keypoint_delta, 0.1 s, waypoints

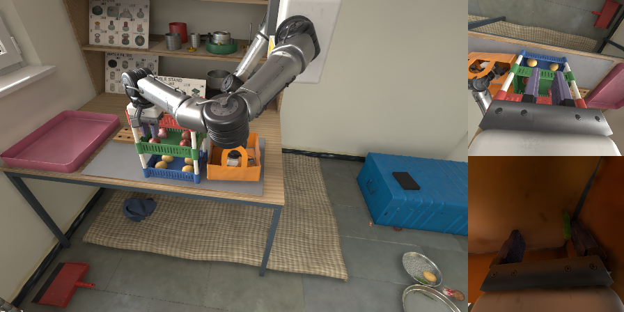R -7 781 840, -26 97 -4, 13 0 -99, 82. L -269 450 667, 0 100 0, -99 0 13, 24. Base. Camera 813, 2 63 77, 100 -4 0

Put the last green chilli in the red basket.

R500499500501501491499501511 L500500501500499500500500499 B500500500
